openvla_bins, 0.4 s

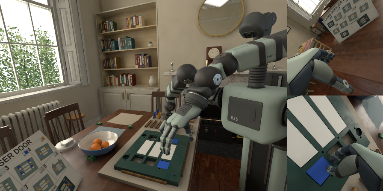R 159 259 951, 47 88 3, -79 41 45, 14, tips 13 26 104, 20 52 105, 5 52 105, -8 34 55. L 98 136 435, 6 97 23, 90 -15 42, 81, tips 13 10 103, 18 -89 104, 3 -89 105, -11 -90 102. Base. Camera 539, -6 -97 -23

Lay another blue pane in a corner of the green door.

126 113 137 130 127 133 55 128 127 128 128 130 128 128 130 128 128 128 128 128 128 128 128 128 128 255 128 128 128 128 128 128 128 128 128 128 128 128 128 128 128
